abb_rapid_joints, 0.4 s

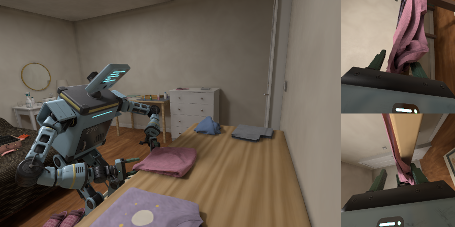R joints 74 55 -82 113 -94 -22 -123, 513 -110 794, 65 76 0, 0 0 -100, 65. L joints 96 52 -110 113 -78 -38 50, 519 106 793, 69 -72 -1, 0 1 -100, 65. Torso joints 333. Base. Camera 1128 -913 1333, -42 87 -24, 90 43 -4
T_ROB_R: MoveAbsJ [74.0,55.3,-82.4,112.5,-94.0,-22.2,-122.7], vmax, fine, tool0;
T_ROB_R: g_MoveTo 64.6;
T_ROB_L: MoveAbsJ [96.1,52.4,-110.3,113.2,-78.2,-38.1,50.5], vmax, fine, tool0;
T_ROB_L: g_MoveTo 64.9;
Set_torso [332.8];
Set_base [0.0,0.0,0.0];

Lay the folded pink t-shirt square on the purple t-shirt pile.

T_ROB_R: MoveAbsJ [73.9,55.5,-81.8,113.3,-92.4,-21.6,-124.2], vmax, fine, tool0;
T_ROB_R: g_MoveTo 39.7;
T_ROB_L: MoveAbsJ [96.3,52.6,-110.0,113.9,-77.2,-37.8,49.4], vmax, fine, tool0;
T_ROB_L: g_MoveTo 39.9;
Set_base [0.2,0.0,0.0];
